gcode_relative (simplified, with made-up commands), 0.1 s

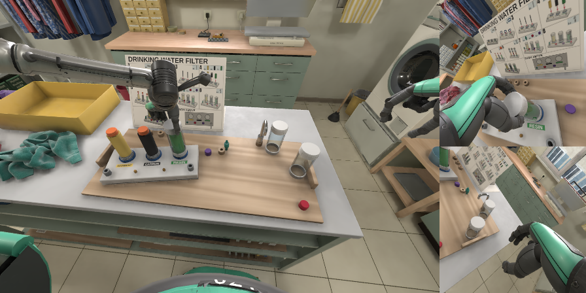R 459 -376 1131, 2 1 -100, 86 50 2, 44, tips 15 17 124, 24 76 125, 7 76 126, -10 40 66, -21 39 60. L 497 216 1035, 0 0 -100, -77 -64 0, 50, tips 16 -14 124, 24 -79 125, 6 -80 125, -10 -43 56, -22 -42 51. Base. Head 7 45. Camera 100 10 1390, 67 9 -74, 12 -99 -1

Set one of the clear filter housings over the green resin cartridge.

T1 G91 G1 X0.0 Y0.0 Z0.0 A0.0 B0.0 C0.0 S44.6
T2 G91 G1 X0.0 Y-0.4 Z0.0 A0.2 B0.0 C-11.3 S35.2
